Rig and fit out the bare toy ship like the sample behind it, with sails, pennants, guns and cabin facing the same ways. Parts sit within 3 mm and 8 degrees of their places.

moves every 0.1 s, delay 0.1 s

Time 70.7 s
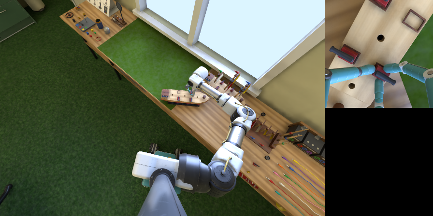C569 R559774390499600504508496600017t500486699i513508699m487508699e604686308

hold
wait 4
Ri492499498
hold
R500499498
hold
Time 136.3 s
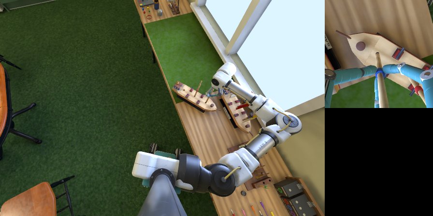C568 R586742369499600500417500555012t500490700i511507701m489507701e629657289

R499511500e499504501
R499507500e500500500
hold
hold
hold
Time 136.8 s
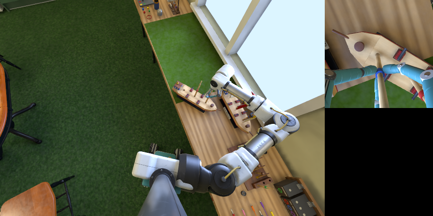C568 R586747370499600500417500555012t500490700i511507701m489507701e628658290

hold
R501504497
R503510496
R503515496
R502516497
R500512498
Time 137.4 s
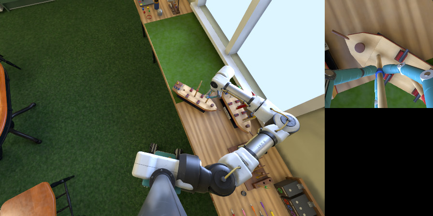C568 R587750369500600500417500555012t500490700i511507701m489507701e628658290

hold
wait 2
R499499499
hold
Rt500501500i498498500m502499500
Rt500501500i500500501m500500501
